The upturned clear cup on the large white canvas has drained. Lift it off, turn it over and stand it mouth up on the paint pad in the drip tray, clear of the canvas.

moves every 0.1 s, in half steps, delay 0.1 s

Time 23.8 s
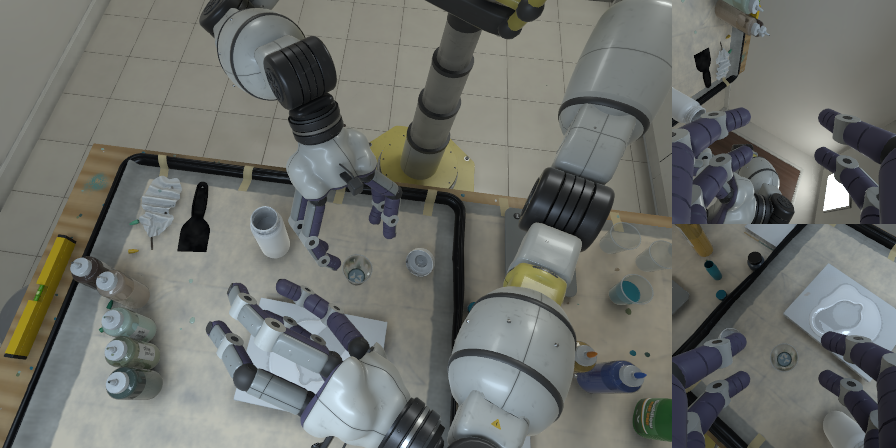C567 R503693326526586456413500450099t529438735i529562734m471562734r471438734e434676455 L467649281422515561461413472090t529558735i529443734m471442735r471557734e593663327

hold
R500500500
hold
hold
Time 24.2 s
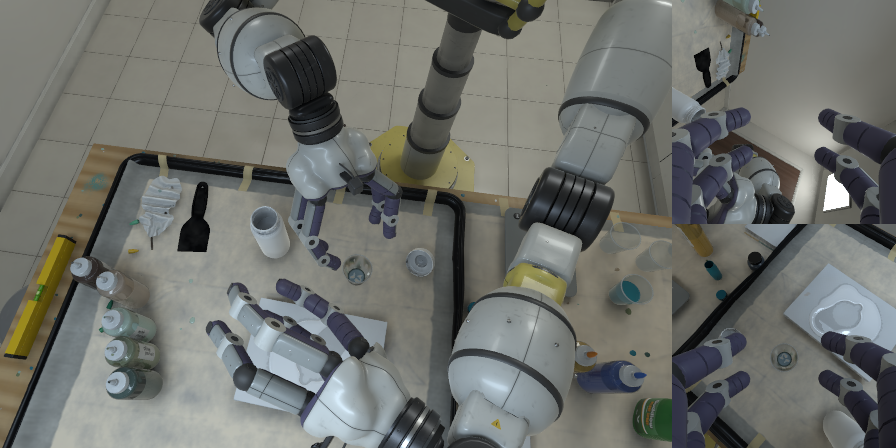C567 R503693326526586456413500450099t529438735i529562734m471562734r471438734e434676455 L467649281422515561461413472090t529558735i529443734m471442735r471557734e593663327

hold
hold
hold
hold
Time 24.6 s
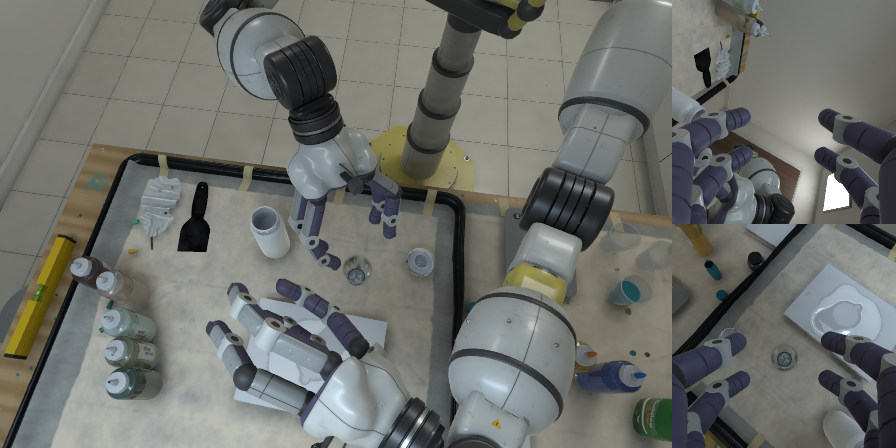C567 R503693326526586456413500450099t529438735i529562734m471562734r471438734e434676455 L467649281422515561461413472090t529558735i529443734m471442735r471557734e593663327

hold
hold
hold
hold
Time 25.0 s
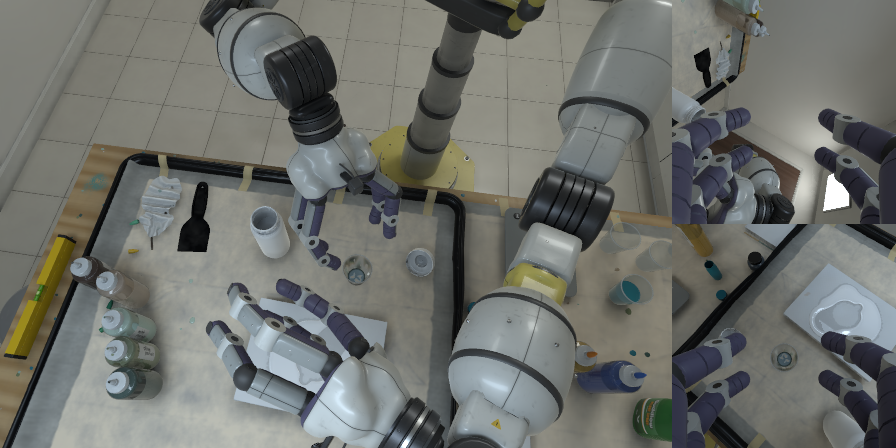C567 R503693326526586456413500450099t529438735i529562734m471562734r471438734e434676455 L467649281422515561461413472090t529558735i529443734m471442735r471557734e593663327

done
